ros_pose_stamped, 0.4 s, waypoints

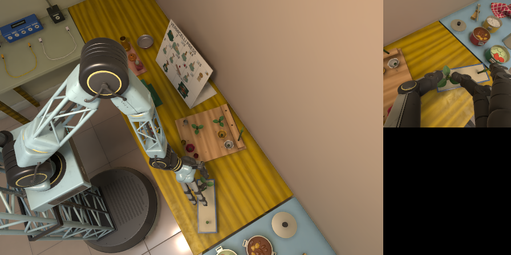R 591 -289 210, 44 -47 -76, -67 -74 6, 19, tips 0 -22 176, 30 103 173, 0 20 177, -30 103 173. Base. Camera 468 -498 1401, 16 36 -92, 87 -49 -4
pose: {position: {x: 0.5911, y: -0.2890, z: 0.2103}, orientation: {x: 0.879, y: -0.330, z: 0.308, w: 0.151}}
gripper: {position: 0.0187}
thumb: {thumb_x: 0.0000, thumb_y: -0.0218, thumb_z: 0.1758}
index: {index_x: 0.0303, index_y: 0.1034, index_z: 0.1725}
middle: {middle_x: 0.0000, middle_y: 0.0202, middle_z: 0.1774}
ring: {ring_x: -0.0303, ring_y: 0.1034, ring_z: 0.1725}
base: {forward: 0.0000, left: 0.0000, turn_left: 0.000}

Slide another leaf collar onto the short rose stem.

pose: {position: {x: 0.6950, y: -0.1692, z: 0.2014}, orientation: {x: 0.890, y: -0.302, z: 0.311, w: 0.143}}
gripper: {position: 0.0305}
thumb: {thumb_x: 0.0000, thumb_y: -0.0285, thumb_z: 0.1758}
index: {index_x: 0.0303, index_y: 0.1243, index_z: 0.1568}
middle: {middle_x: 0.0000, middle_y: 0.0261, middle_z: 0.1776}
ring: {ring_x: -0.0303, ring_y: 0.1243, ring_z: 0.1568}
base: {forward: -0.0001, left: 0.0000, turn_left: 0.000}
